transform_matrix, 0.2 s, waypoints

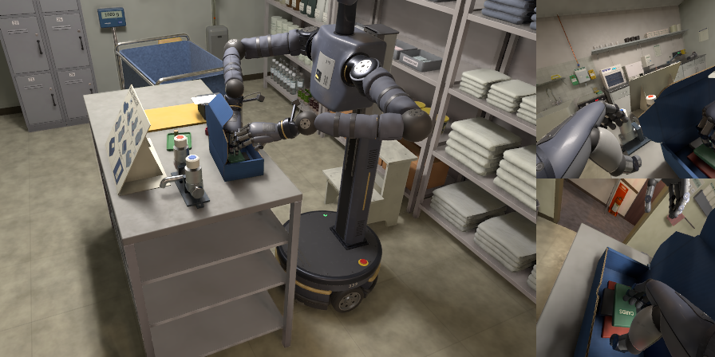R 484 17 904, 0 -2 -100, 41 91 -2, 62, tips 15 8 124, 21 85 126, 4 86 125, -12 86 122, -26 85 110. L 524 257 1046, 33 -47 -82, -89 14 -44, 62, tips 15 -8 124, 21 -85 125, 4 -86 125, -13 -86 122, -27 -88 109. Base. Camera 942 1463 1748, -32 -77 -55, -93 37 2
right matrix: -0.913 0.407 0.000 0.484 0.407 0.913 -0.020 0.017 -0.008 -0.018 -1.000 0.904; gripper: 0.062; thumb: 0.015 0.008 0.124; index: 0.021 0.085 0.126; middle: 0.004 0.086 0.125; ring: -0.012 0.086 0.122; little: -0.026 0.085 0.110
left matrix: -0.323 -0.888 0.327 0.524 -0.869 0.141 -0.475 0.257 0.376 -0.438 -0.817 1.046; gripper: 0.062; thumb: 0.015 -0.008 0.124; index: 0.021 -0.085 0.125; middle: 0.004 -0.086 0.125; ring: -0.013 -0.086 0.122; little: -0.027 -0.088 0.109
base: 0.000 0.000 0.000

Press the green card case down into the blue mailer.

right matrix: -0.913 0.408 -0.020 0.483 0.408 0.912 -0.050 0.014 -0.002 -0.053 -0.999 0.893; index: 0.021 0.087 0.126; middle: 0.004 0.083 0.126; little: -0.027 0.088 0.109
left matrix: -0.334 -0.918 0.214 0.527 -0.836 0.183 -0.518 0.263 0.436 -0.352 -0.828 1.040; middle: 0.005 -0.085 0.125
